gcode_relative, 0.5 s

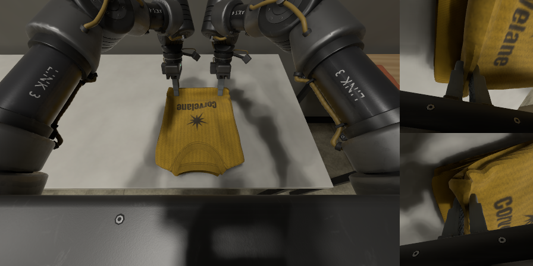R 584 -84 91, -35 0 -94, -94 0 35, 9. L 583 95 91, -35 0 -94, -94 0 35, 10. Base. Head 0 60. Camera 117 0 562, 50 0 -87, 0 -100 0

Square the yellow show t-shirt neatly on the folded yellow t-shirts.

T1 G91 G1 X11.1 Y0.2 Z-1.3 A0.0 B-3.0 C0.1 S4.6
T2 G91 G1 X10.9 Y0.2 Z-0.6 A-0.2 B-3.0 C0.0 S5.2
